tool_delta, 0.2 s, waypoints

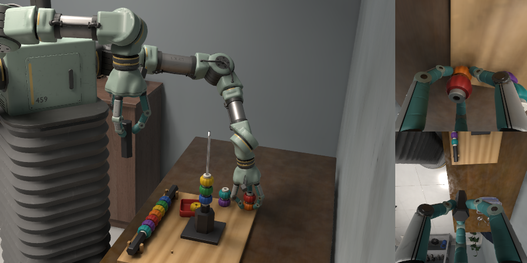R -150 461 1130, 0 100 0, 67 0 -75, 21, tips 0 -19 146, 17 9 146, -16 8 147. L 217 885 1536, 15 99 5, -93 16 -33, 38, tips 0 26 147, 23 -13 147, -24 -14 147. Base. Camera 925, 2 38 93, 100 -5 0

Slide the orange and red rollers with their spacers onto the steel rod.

R500500500500500500485t500509496i490493495m509493495 L500497478500500500486t500496499i495503498m505504499 B500500500
